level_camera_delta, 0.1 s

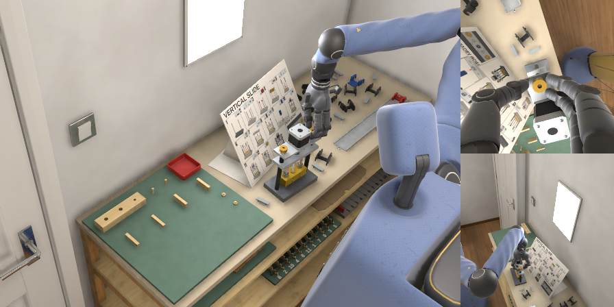R 352 1262 1492, 1 100 -3, 35 -4 -94, 31, tips 0 -27 176, 15 26 178, -15 26 178. Base. Camera 2334, 4 68 73, 100 -6 0

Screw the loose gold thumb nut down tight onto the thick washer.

R499499498500491500500t500500500i500500500m500500500 B500500500
